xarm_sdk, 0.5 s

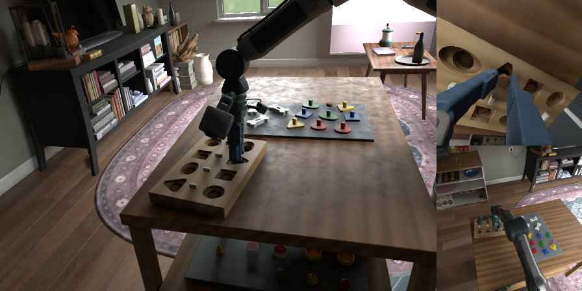R 707 134 53, 0 14 -99, -6 99 14, 22. Base. Camera 483 920 529, 29 -83 -47, -96 -28 -8
arm.set_servo_cartesian([707.3, 133.7, 52.7, 172.0, 0.3, -176.5])
arm.set_gripper_position(211)
base.move(0.0, 0.0, 0.0)

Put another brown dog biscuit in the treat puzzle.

arm.set_servo_cartesian([707.2, 130.6, 47.6, 172.0, 0.3, -176.5])
arm.set_gripper_position(190)
base.move(0.1, 0.1, 0.0)
